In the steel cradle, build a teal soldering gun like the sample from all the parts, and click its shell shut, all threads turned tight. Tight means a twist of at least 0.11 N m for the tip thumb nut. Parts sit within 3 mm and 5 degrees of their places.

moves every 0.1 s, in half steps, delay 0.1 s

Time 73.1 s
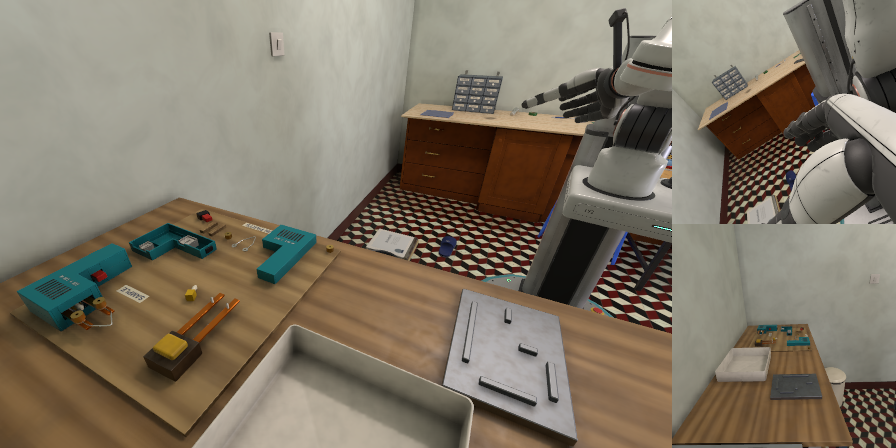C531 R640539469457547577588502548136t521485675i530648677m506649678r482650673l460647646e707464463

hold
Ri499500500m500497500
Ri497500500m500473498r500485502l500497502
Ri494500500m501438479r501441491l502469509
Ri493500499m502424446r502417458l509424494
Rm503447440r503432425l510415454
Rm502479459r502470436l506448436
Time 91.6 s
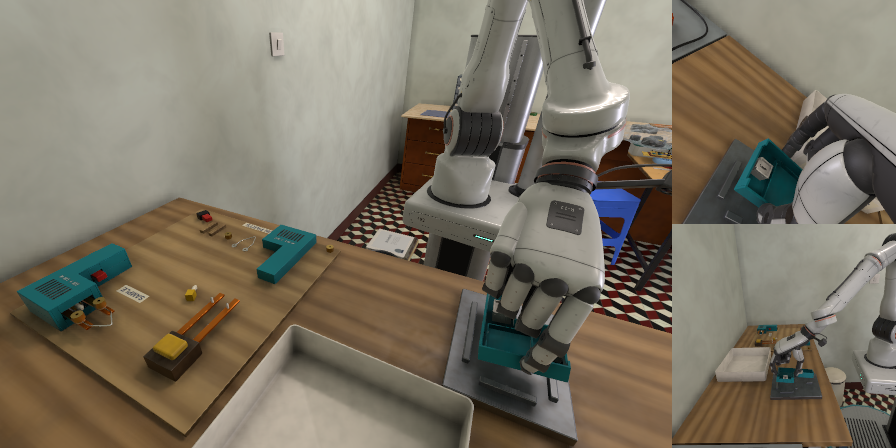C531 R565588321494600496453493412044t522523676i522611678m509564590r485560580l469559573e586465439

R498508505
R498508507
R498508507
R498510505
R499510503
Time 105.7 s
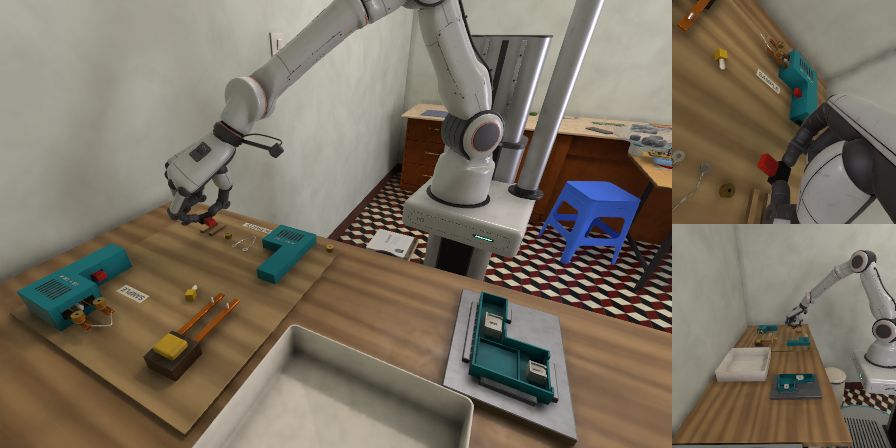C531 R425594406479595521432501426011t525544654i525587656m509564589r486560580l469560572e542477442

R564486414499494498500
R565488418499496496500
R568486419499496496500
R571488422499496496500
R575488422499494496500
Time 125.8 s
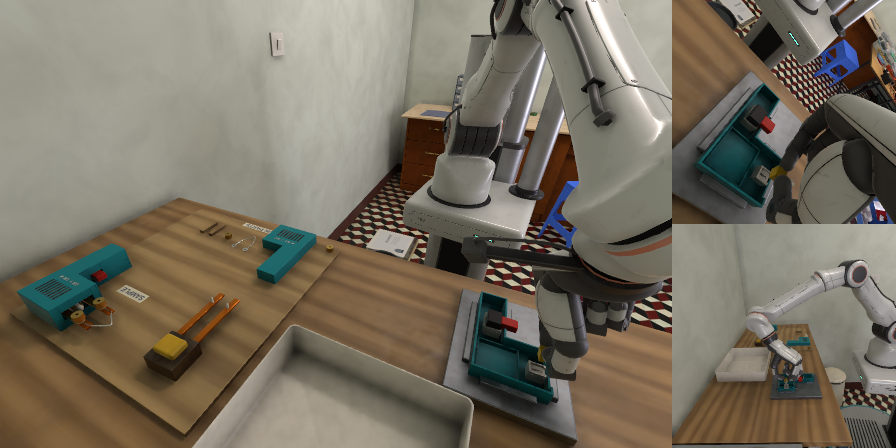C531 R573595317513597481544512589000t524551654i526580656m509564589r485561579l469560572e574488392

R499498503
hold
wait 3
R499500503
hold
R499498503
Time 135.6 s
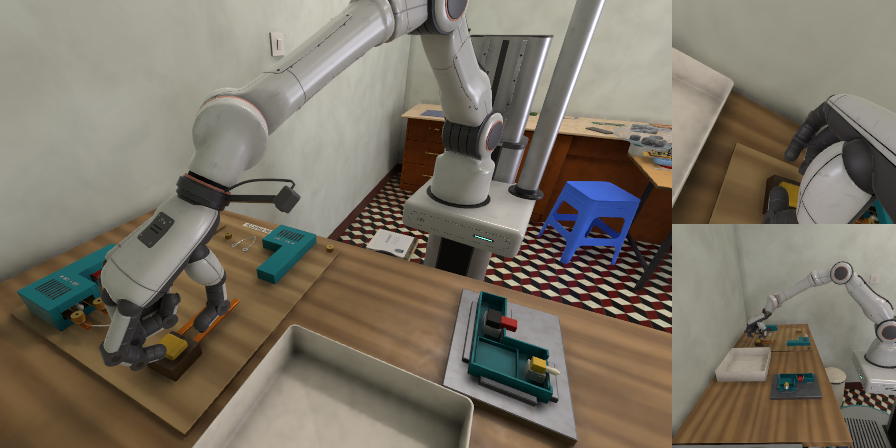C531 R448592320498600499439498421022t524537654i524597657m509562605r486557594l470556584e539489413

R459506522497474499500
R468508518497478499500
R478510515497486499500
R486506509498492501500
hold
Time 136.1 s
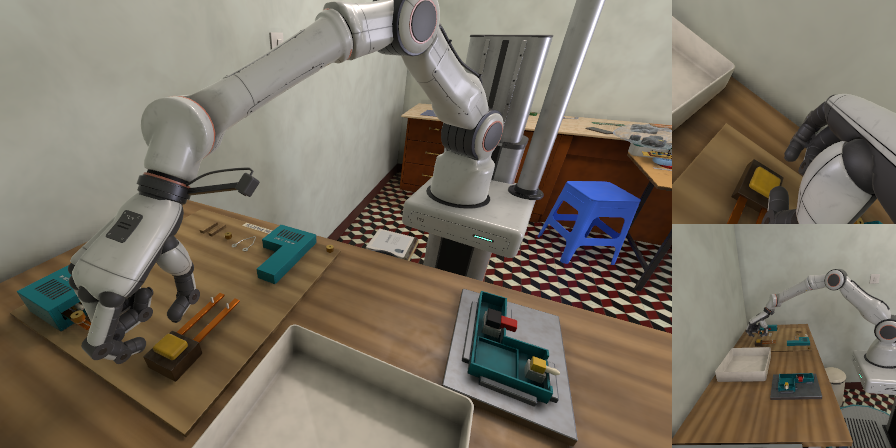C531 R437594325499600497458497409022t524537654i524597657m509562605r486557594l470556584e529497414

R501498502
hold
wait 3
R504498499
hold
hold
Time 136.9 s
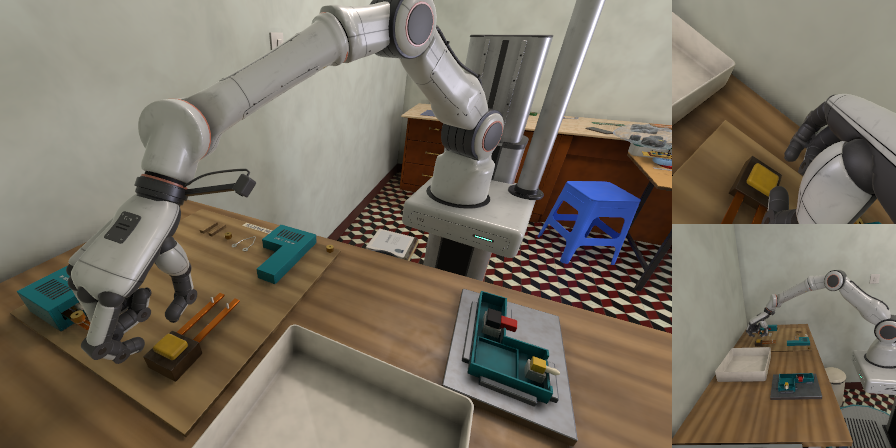C531 R437595326499600497459497409022t524537654i524597657m509562605r486557594l470556584e528497414

hold
R503500501
R505504502
R507506502
R504506500
R504506500
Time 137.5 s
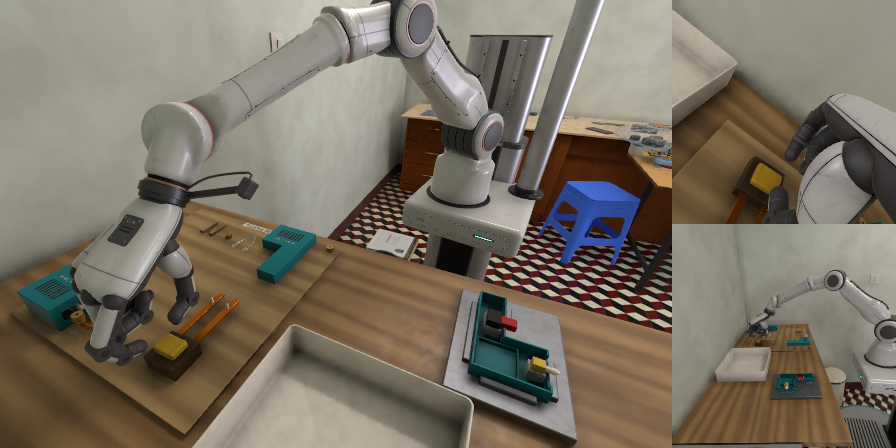C531 R437596325499600497459497409022t524537654i524597657m509562605r486557594l470556584e529497414

R507508502
R507508502
R506506500
R506506500
R504508500
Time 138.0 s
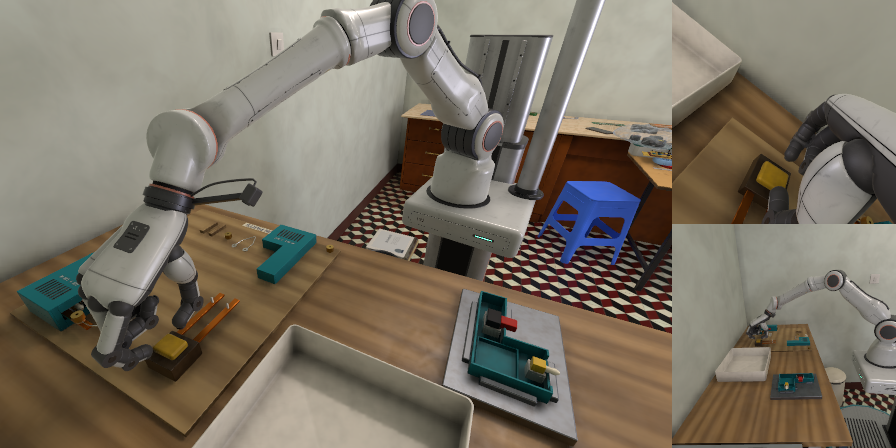C531 R439598325499600497459497409022t524537654i524597657m509562605r486557594l470556584e529497414

R504508500
R504506500
R504506500
R504506499
R504508499
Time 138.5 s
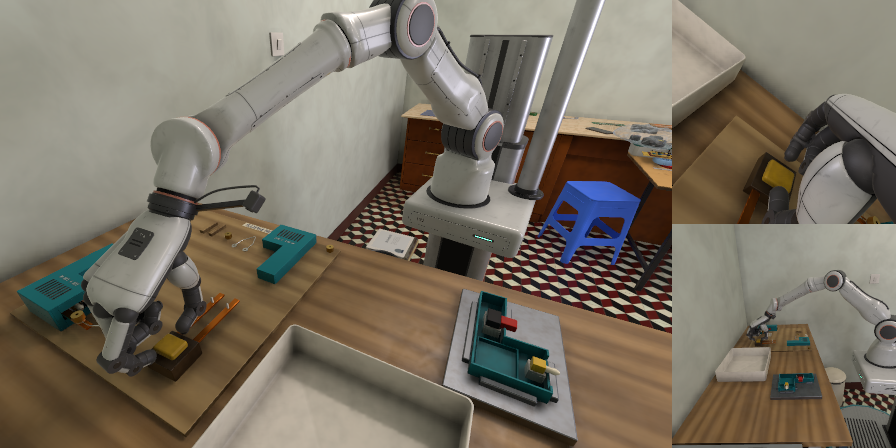C531 R439601325499600497459497409022t524537654i524597657m509562605r486557594l470556584e529498413

R503506501
R503506501
R501506502
R503508501
R503498501
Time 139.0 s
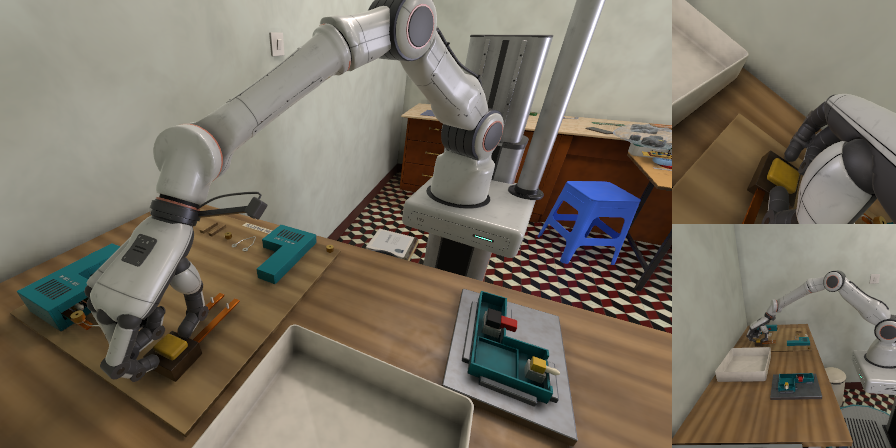C531 R440603325498600497459497409022t524537654i524597657m509562605r486557594l470556584e528498413

hold
Ri500499499
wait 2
Rt499499501
Rt500502501i500498501
Rt500505500i500496500
R501500502i501495500
Ri501495500
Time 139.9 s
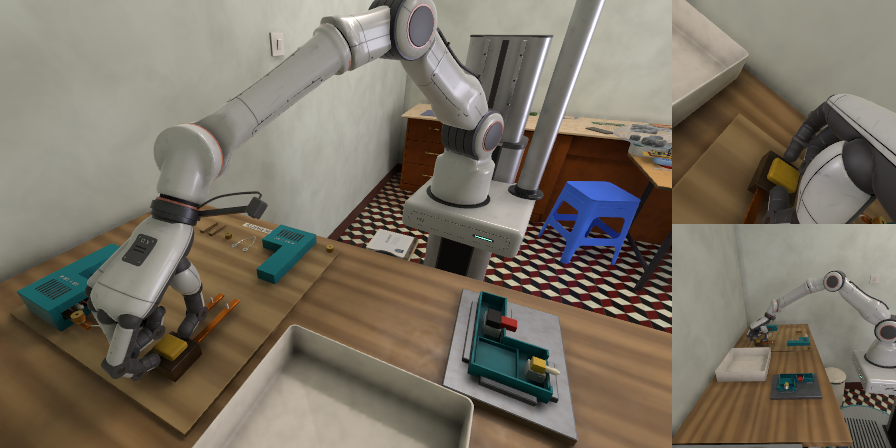C531 R440603325499600497459497409019t524538655i524595657m509562605r486557594l470556584e528498413

Ri500495500
Rt500501500i500495500
Rt500497500i499500500
Rt501506498i502493497m500500498r500500498l500500499
Rt502516493i503484492m500500496r500500496l500500496
Rt503524490i505477488m500500495r500500496l501501496
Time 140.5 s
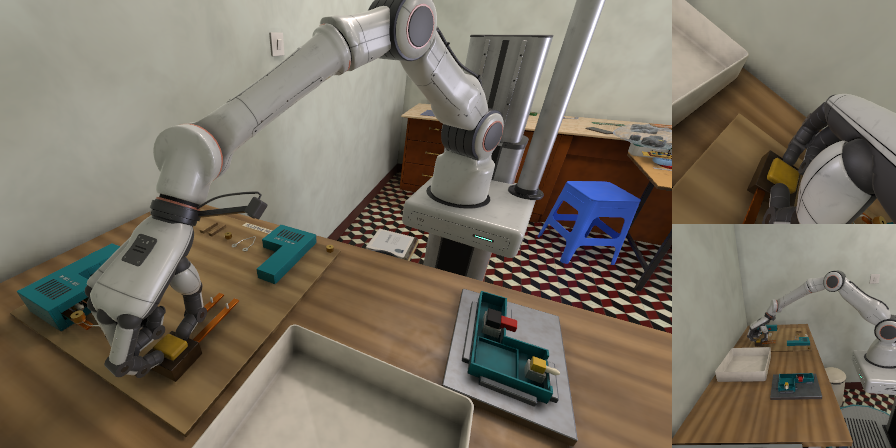C531 R440603325499600497459497409013t524541654i525590656m509562605r486557594l470556584e528498413

Rm500500495r500500496l501501496
Rt502524490i503477488m500500496r500500496l501501497
R502498499500500500500t502524490i500477488m500500496r500500496l501501497
Rm500500496r500501496l500501497
R501500502t505524489m500500496r500501496l500501497
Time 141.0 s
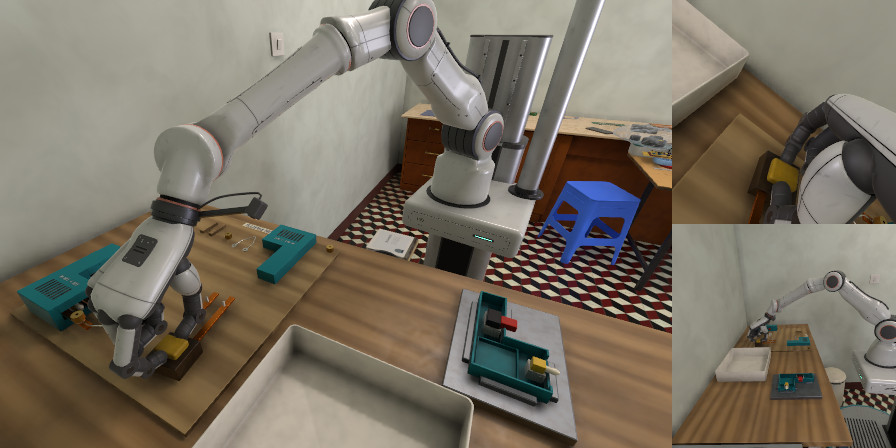C531 R440603325499600497459497409011t523543654i527588656m509562597r486557587l470557578e528498413

Ri504476487m500500496r500501496l500501497
Rm500501496r500501496l500501497
R503500501
Rm500502498r499502498
hold
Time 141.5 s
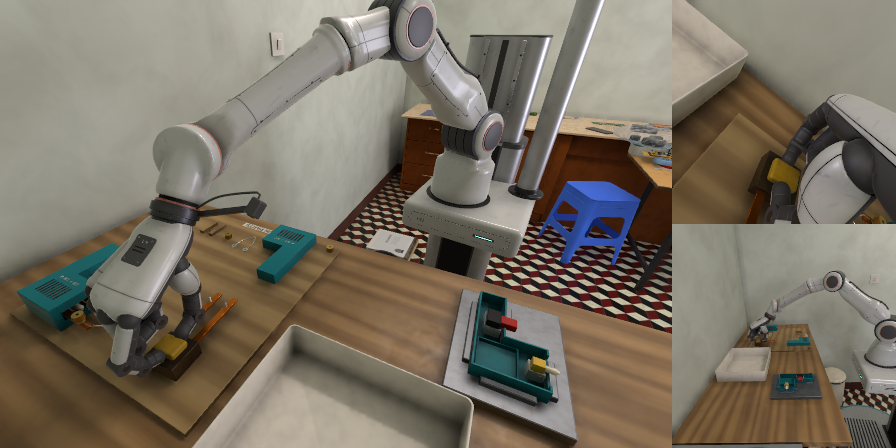C531 R440603325499600497459497409011t524543654i525588656m509563590r486559581l469559573e528498413

hold
Rm500500499r500502499
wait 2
R503486501
R504470500
R511446489500506500500
R523432476500512500500
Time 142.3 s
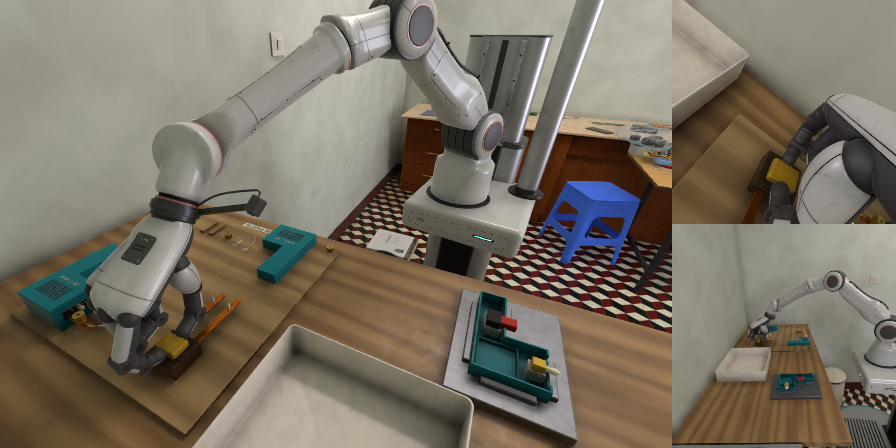C531 R440601325499600497459497409012t525543655i525588656m509564589r486561580l469559573e529497413

R543430462501520502500
R558438450503528501500
R564452448503528501500
R565464452503528501500
R565468458503528501500
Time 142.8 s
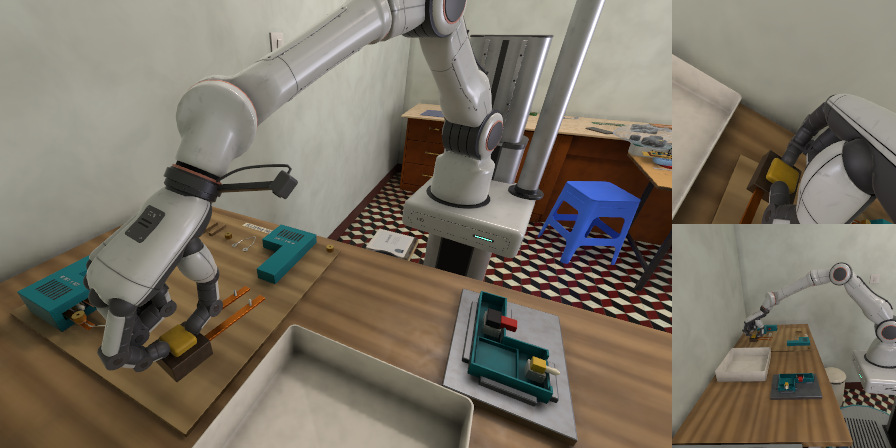C531 R452587314499600498442498419012t525543655i525588656m509564589r486561580l469559573e541489411

R571472462503528501500
R574474464503528501500
R583476464504532500500
R592476467504534500500
R597478474502536499500
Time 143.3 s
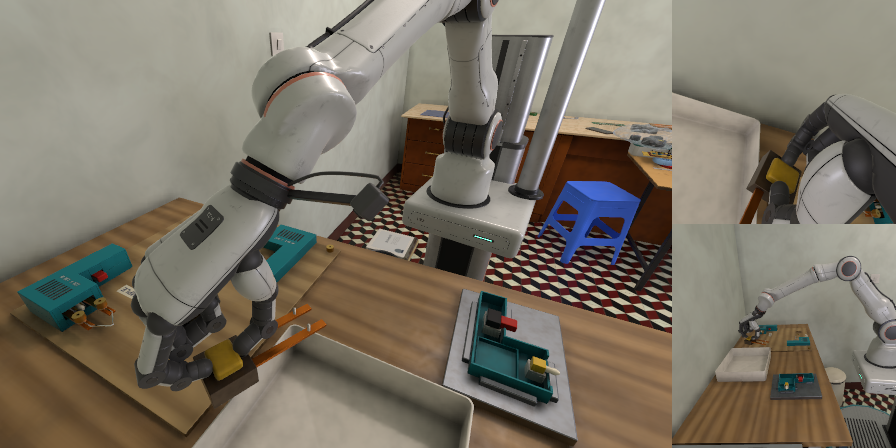C531 R472581304498600501421499438012t525543655i525588656m509564589r486561580l469559573e554483408

R599480480504536499500
R602484487504536499500
R602488493504536499500
R606490503505536496500
R606492509505536496500
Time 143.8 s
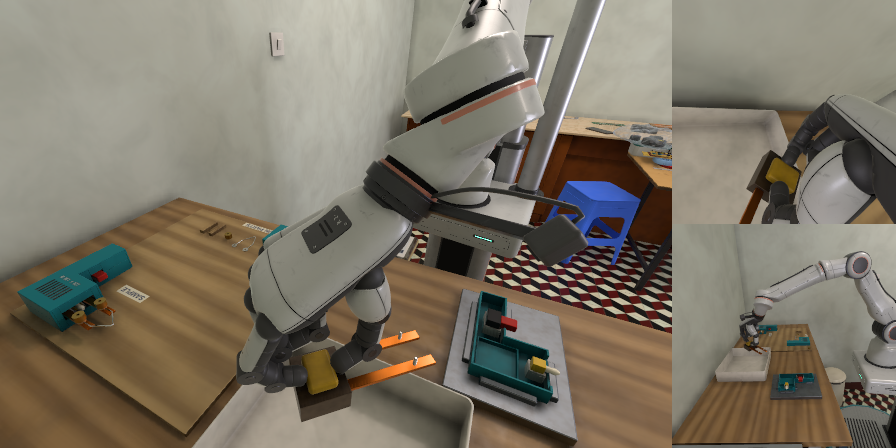C531 R499578299499600503405500469012t525543655i525588656m509564589r486561580l469559573e567481404

R604494516505536496500
R603498523505534496500
R599500531504534494500
R600504539504536494500
R594506546504534494500
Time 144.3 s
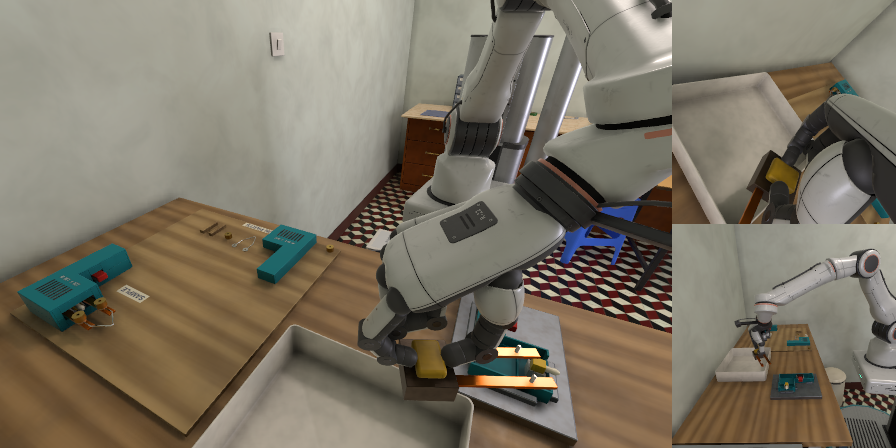C531 R528577304502600504400501503012t525543655i525588656m509564589r486561580l469559573e577480403

R594510550504534494500
R588516557504532494500
R580522560504530494500
R565528554502526493500
R554534546502522495500
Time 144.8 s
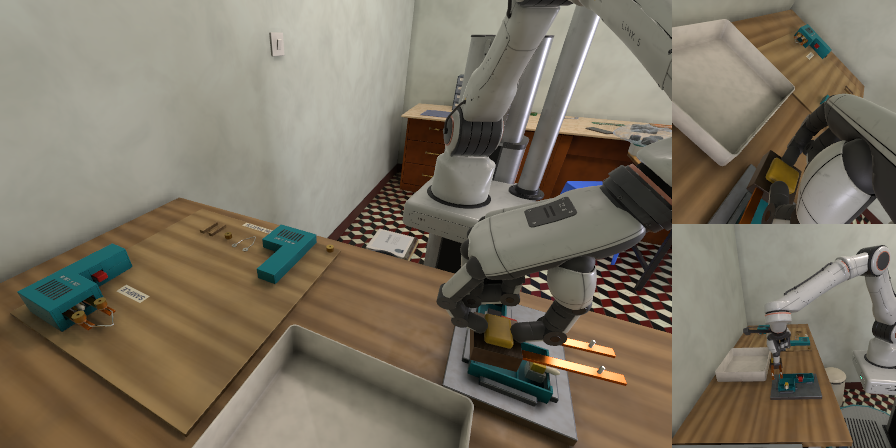C531 R552582317505600504406503533012t526543655i525588656m509564589r486561580l469559573e585478405

R531532531502514495500
R515526518
R505514509503502497500
hold
hold
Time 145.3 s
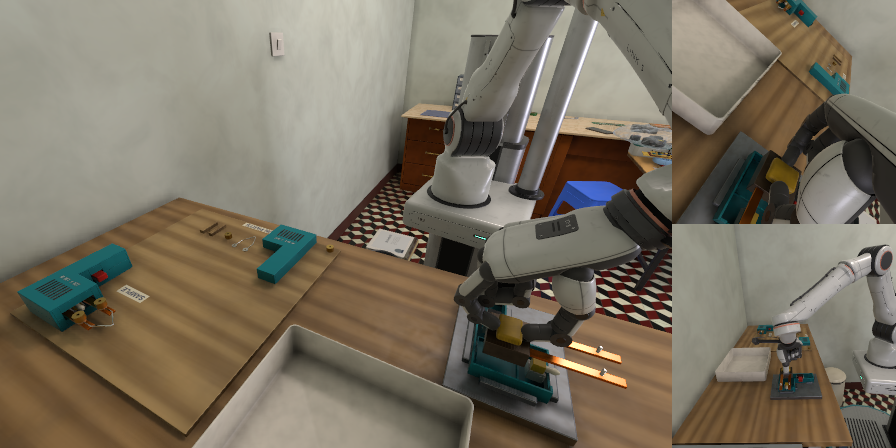C531 R560590324507600505410504544012t526543655i525588656m509564589r486561580l469559573e587478405

R499494503499500498500t502525487
R499496503
hold
R500498504499498498500
R498502505497498497500
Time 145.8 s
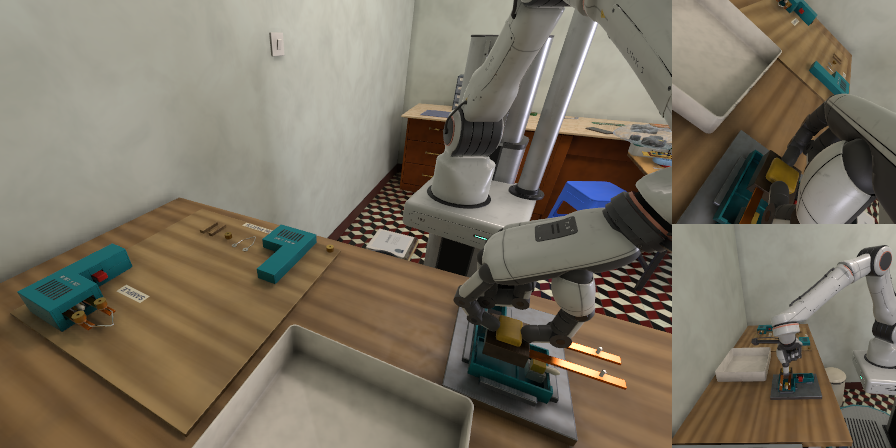C531 R560590324508600505410505544012t525543655i525588656m509564589r486561580l469559573e586478404

R496506506496498495500
R498506505496496495500
R497504503494496496500
R500504504497498497500
R499504503
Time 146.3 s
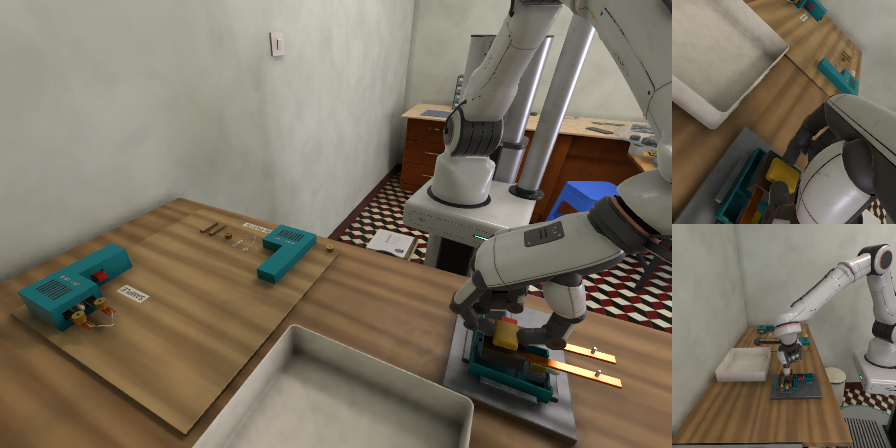C531 R560594324512599502409510541012t525543655i525588656m509564589r486561580l469559573e586477406

R501506502499500498500
R501506502
R500504504499500498500
R500504504
R496502501
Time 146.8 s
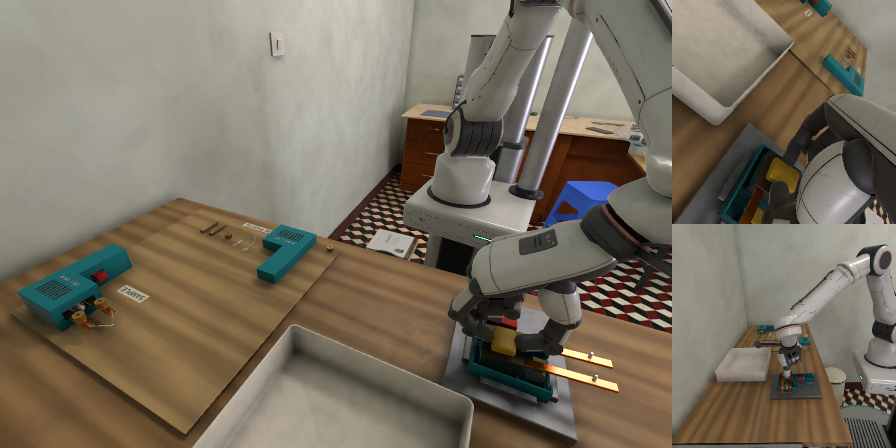C531 R560596325513599502409511541012t525543655i525588656m509564589r486561580l469559573e585478405

R491500499
R489496500
R494496502498500505500
R503500503495500515500
R507504506494500517500
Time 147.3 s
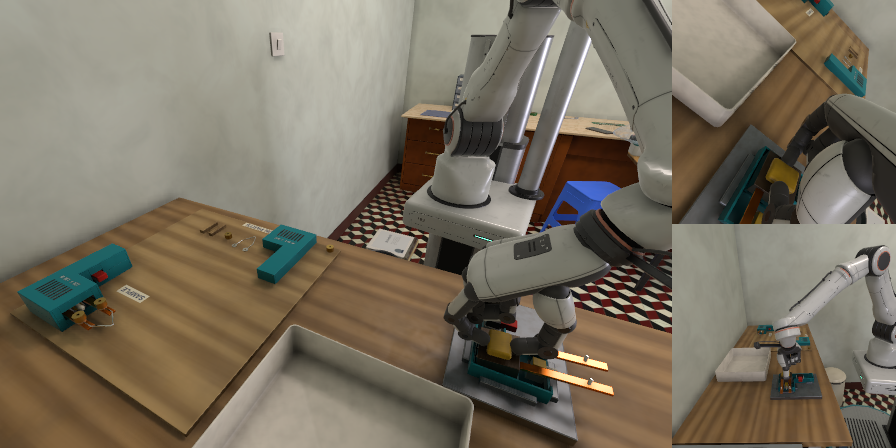C531 R559598324512599502409510541012t525542655i525587656m509564589r486561580l469559573e585478405

R506504504494500513500
R504502505497500508500
hold
R501498504
hold
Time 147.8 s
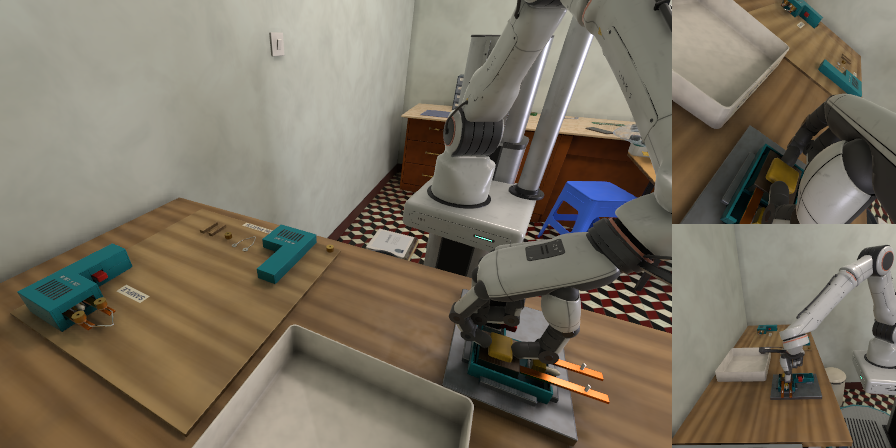C531 R560600325501600498409502541012t525543655i525588656m509564589r486561580l469559573e588478404

hold
R499500503t501517493i503485493
Rt500504499i501496499
R499498503t500499500i500501500
Rt500499500
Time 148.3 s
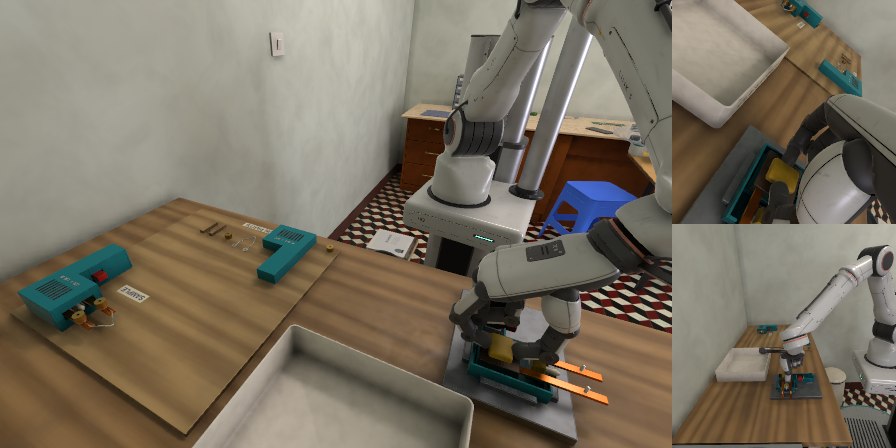C531 R560600324501600498409502541014t525541655i526588657m509564589r486561580l469559573e588478404

Rt500498500i499502500
Rt500498499i500502500
Rt499494500i499508500m500499504r500499502l500499502
Rt499495500i499509500m500498509r500500505l500498505
Rt499499500m500497511r500499506
Ri499504500m500499510r500499504l501498507
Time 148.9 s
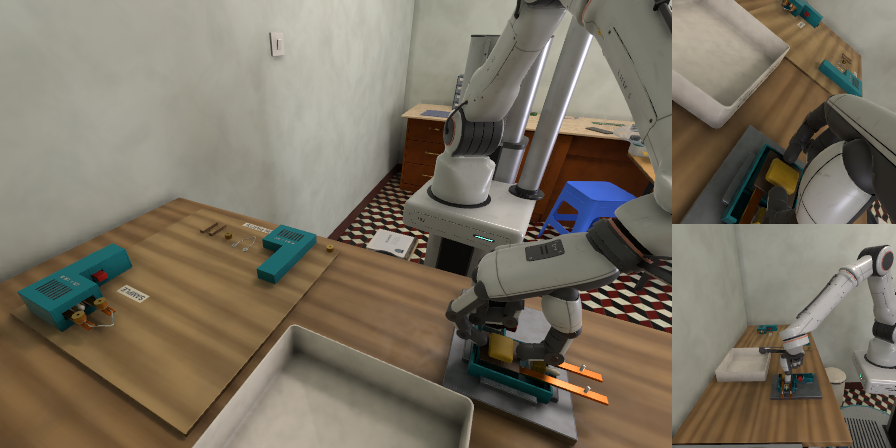C531 R560600324501600498409502541023t525535655i524596656m509562593r486561582l469558575e588478404

Ri499500500m500501507r500496506l501499506
Ri500498500m500501504r500497505l501499506
Rr500498505l501500503
Rm500500501r500500503
Ri500499500r500500503
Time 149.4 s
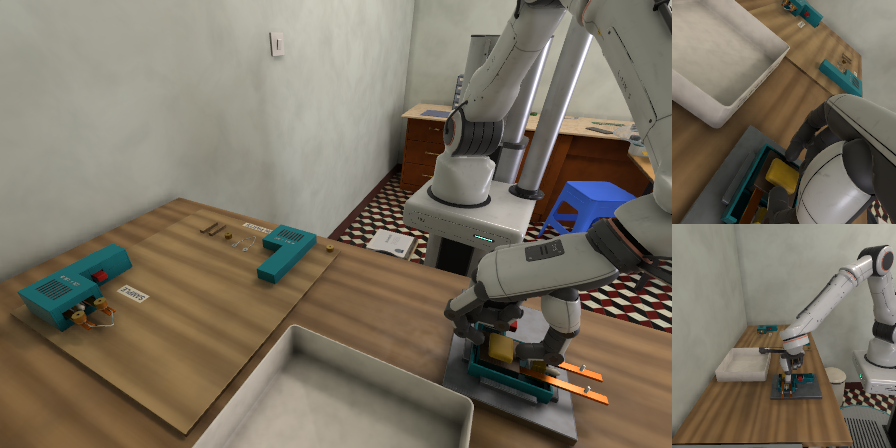C531 R560600325501600498409502541022t524537655i524597656m509562605r486557592l470556584e588478404

hold
hold
R499498503
R497498503
hold
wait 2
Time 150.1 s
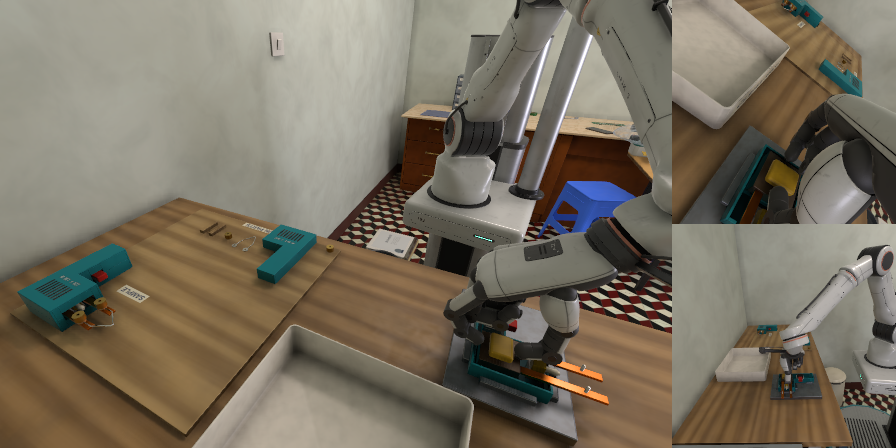C531 R559600325501600498409502541021t524537655i524597656m509562605r486557594l470556584e588478404

R499474503t500504500i501496500
R493450505498500501500t500505500i501495500
R460442509491496504500i500495500
R425454516484492508500i500496500
R403468521481492512500t500502500
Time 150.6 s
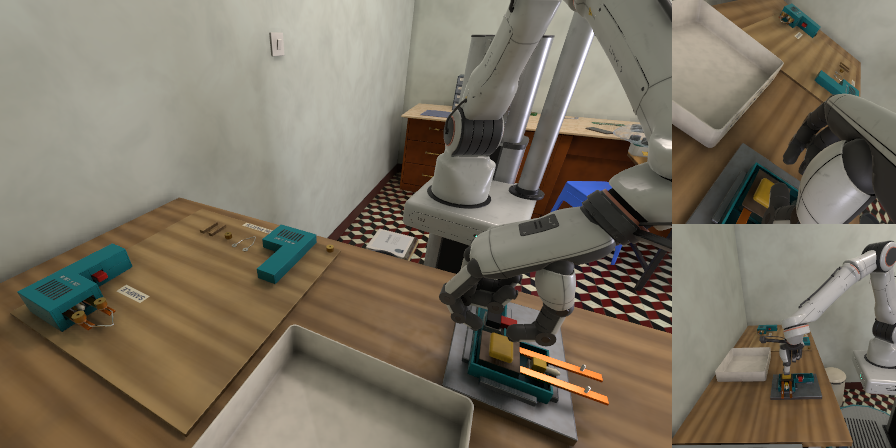C531 R553590325499600493408502538014t524541655i524592656m509562605r486557594l470556584e587475410

R400480525481492512500t500502500
R397488528486492514500t500500499i500498499
R393492534489492515500t500506497i501492497m500500497r500501497l500500498
R396494537493492515500t500500499i500498500m500500501r500501500l500500501
R400496542495492515500t501506498i501495498m500500498r500500498l500500498
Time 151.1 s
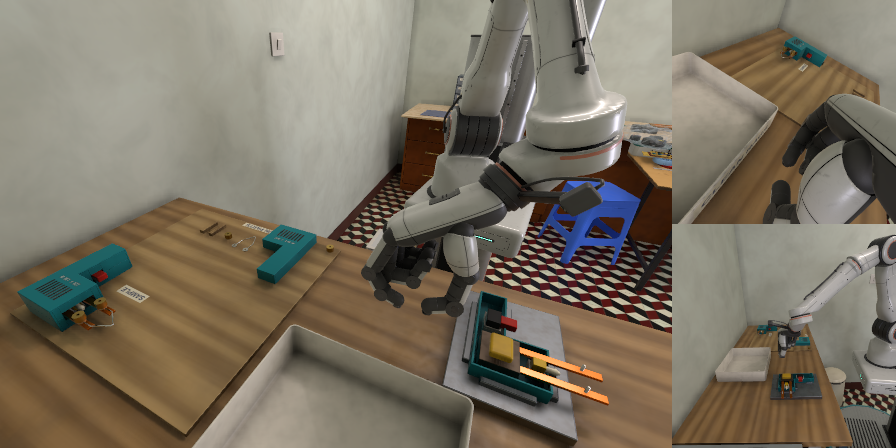C531 R525586331491597479405497530007t525546653i525586655m509562603r486557592l470556583e581469424

R402498546499492513500t500498502i499504502m500500502r500500502l500500501
R403500549502492512500
R405502553504494511500
R404504558504494511500i500501500
R409504560504492509500
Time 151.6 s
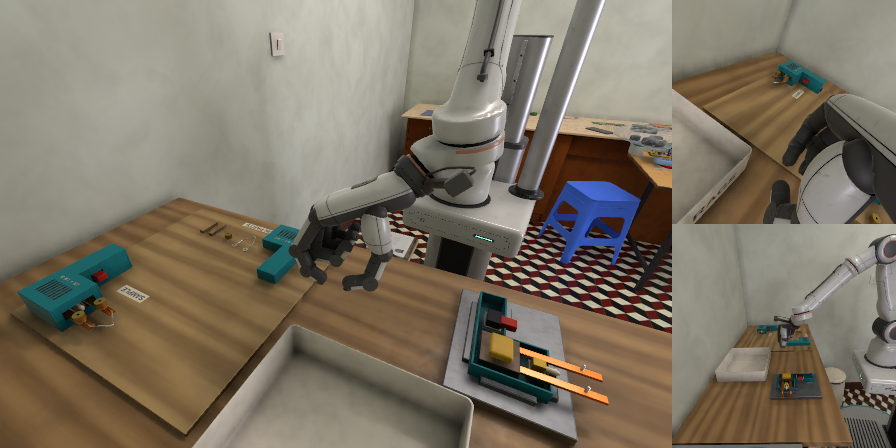C531 R497586344484596479403488522010t525544655i525589657m509561605r486557594l469556584e577468430

R413504565505492509500
R415504569506494511500
R418506572506494511500
R418510576507494508500
R421510579508494503500
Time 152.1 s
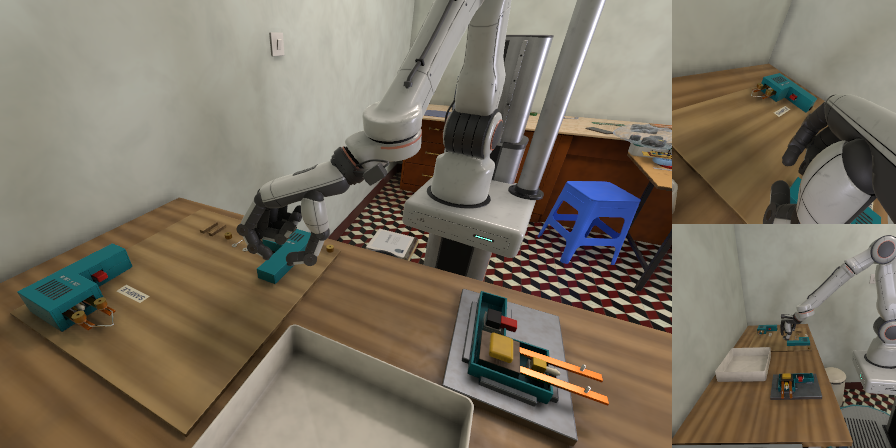C531 R473588361479596482403481513010t524544655i525589657m509561605r486557594l469556584e572467434

R424512582509494501500
R427512585511494500500
R433514587511492496500
R437516588511492494500
R440518589509494490500
